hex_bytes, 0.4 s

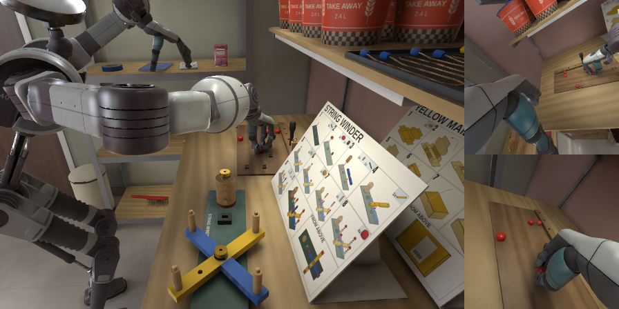R 96 477 948, 1 100 0, 72 0 69, 13, tips 21 40 153, 34 72 155, 9 75 154. L -249 203 1147, 0 100 0, -91 0 -41, 119, tips 21 14 152, 30 -130 154, 6 -130 154. Camera 1406, -1 47 88, 100 2 0

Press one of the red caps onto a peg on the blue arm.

8047FF7F5800800800FF08008008008008008008008008007FF800800800800800000800800800800800800800800800
